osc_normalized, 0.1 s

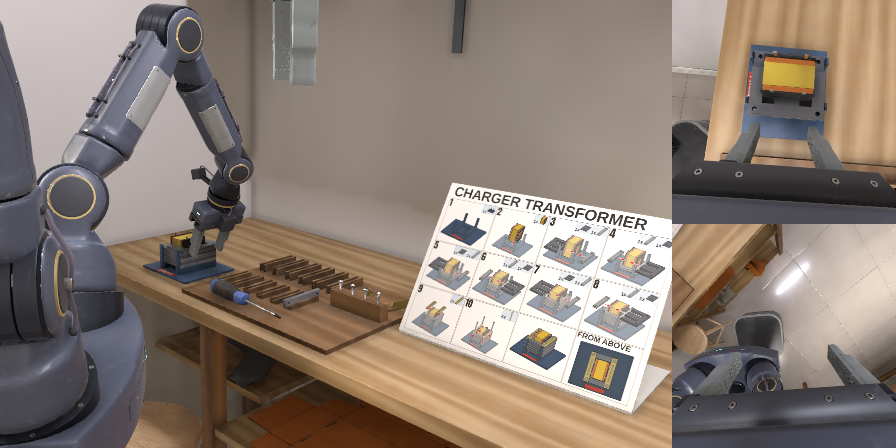R 346 -279 481, 0 0 -100, 0 -100 0, 110. L 278 555 71, -26 34 -90, 81 59 0, 60. Base. Camera 260 -889 493, 20 95 -25, 98 -20 3

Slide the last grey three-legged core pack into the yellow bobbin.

[0.000, 0.000, 0.000, 0.000, 0.000, 0.000, -1.00, -0.009, 0.012, -0.006, 0.000, 0.000, 0.000, -0.09, 0.000, 0.000, 0.000]
